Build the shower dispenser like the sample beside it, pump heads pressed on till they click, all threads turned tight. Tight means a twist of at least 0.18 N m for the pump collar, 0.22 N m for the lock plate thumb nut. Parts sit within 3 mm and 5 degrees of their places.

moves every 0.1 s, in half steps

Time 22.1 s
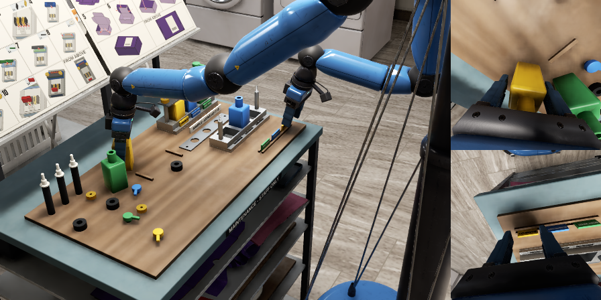C532 R548720641479597513448500414054e635670605 L424718596485599499503500400070e500639558

hold
L500500500
hold
hold
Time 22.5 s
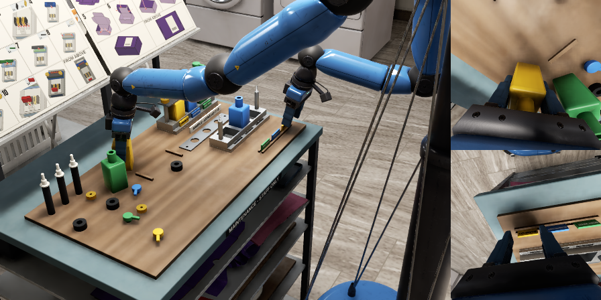C532 R548720641479597513448500414054e635670605 L424719596485599499503500400054e500639558

hold
L500500500500500500492
hold
hold
L505468504500506500500
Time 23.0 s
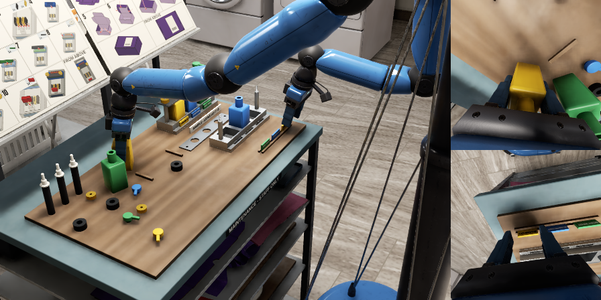C532 R548720641479597513448500414054e635670605 L424718596485599499503499400054e500639558

L518438508499516497500
L550426521497538495500
L578428530496562494500
R503500499 L597436539496576494500
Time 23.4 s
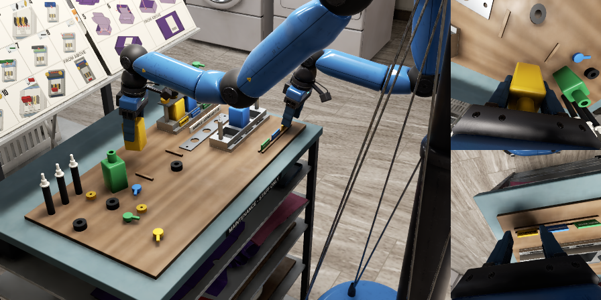C532 R548720641479597513448500414054e635670605 L436702601488599502469498405054e509648556

L602444543496580492500
L604448543496582492500
L603448545498584493500
L604450543500586494500
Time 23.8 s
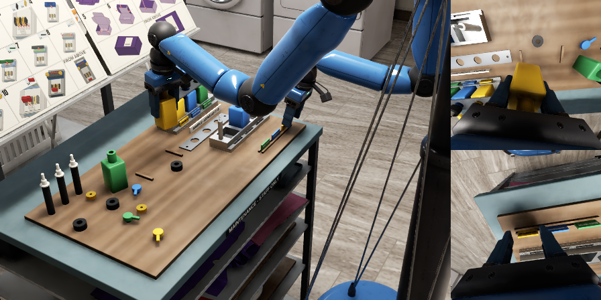C532 R548720641479597513448500414054e635670605 L458691610494600506419499441054e519654557

L606452544501586496500
L609454541510586508500
L614456538520586517500
L616468539518586516500
